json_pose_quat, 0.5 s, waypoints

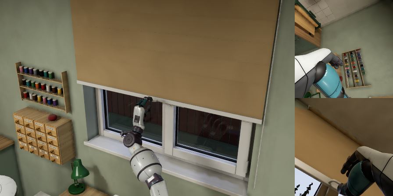R 608 -750 1654, 69 -71 18, -13 12 98, 31, tips 21 33 154, 30 83 155, 6 84 155. L 744 325 1648, 37 -92 12, -90 -32 31, 119, tips 21 13 152, 30 -130 154, 6 -130 154. Camera -1012 -368 2363, 90 -21 -37, -23 -97 -1
{"right": {"position": [0.608, -0.750, 1.654], "rotation": [0.711, 0.595, 0.239, 0.290], "gripper": 0.031, "thumb": [0.021, 0.033, 0.154], "index": [0.030, 0.083, 0.155], "middle": [0.006, 0.084, 0.155]}, "left": {"position": [0.744, 0.325, 1.648], "rotation": [0.514, 0.601, -0.279, 0.545], "gripper": 0.119, "thumb": [0.021, 0.013, 0.152], "index": [0.030, -0.130, 0.154], "middle": [0.006, -0.130, 0.154]}}

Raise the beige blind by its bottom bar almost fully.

{"right": {"position": [0.639, -0.774, 1.660], "rotation": [0.709, 0.596, 0.240, 0.290], "index": [0.030, 0.084, 0.155], "middle": [0.006, 0.085, 0.154]}, "left": {"position": [0.744, 0.324, 1.649]}}
